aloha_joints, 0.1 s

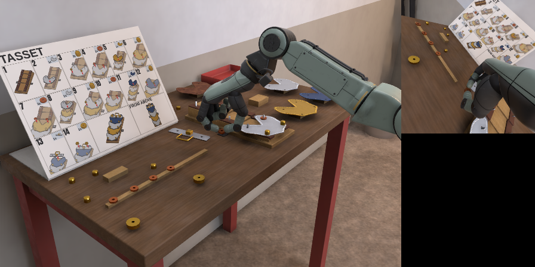R joints -10 5 108 15 -78 -22, 569 161 844, 1 1 -100, 82 57 1, 3, tips 22 38 129, 25 69 131, 8 53 78, -13 51 69. Torso joints 660. Base. Camera -92 782 1277, 69 -58 -43, -65 -76 -1
[-0.181, 0.091, 1.883, 0.262, -1.369, -0.392, 0.03, 0.022, 0.038, 0.129, 0.025, 0.069, 0.131, 0.008, 0.053, 0.078, -0.013, 0.051, 0.069, 0.660, 0.000, 0.000, 0.000]

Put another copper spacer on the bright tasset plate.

[-0.049, 0.096, 1.898, 0.351, -1.445, -0.541, 0.00, 0.023, 0.042, 0.127, 0.025, 0.065, 0.129, 0.008, 0.053, 0.078, -0.013, 0.050, 0.070, 0.660, 0.000, 0.000, 0.000]
